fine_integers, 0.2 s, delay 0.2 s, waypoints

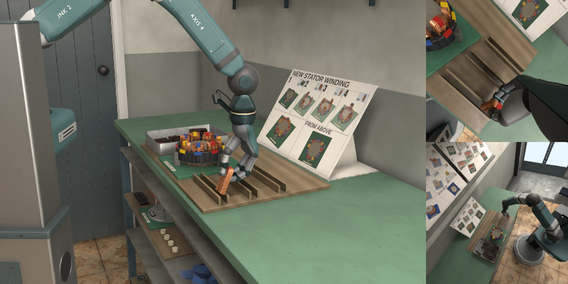R 111 -477 80, -26 54 -80, 34 -72 -60, 8, tips 15 37 123, 23 59 125, 6 59 124. Base. Camera -870 -470 462, 96 3 -29, 3 -100 -1
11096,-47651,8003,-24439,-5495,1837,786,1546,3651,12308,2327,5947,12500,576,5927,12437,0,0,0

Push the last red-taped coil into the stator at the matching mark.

11342,-47682,14671,-24446,-5496,1835,0,1521,4411,12075,2236,5450,12397,588,5383,12268,-7,-2,-6
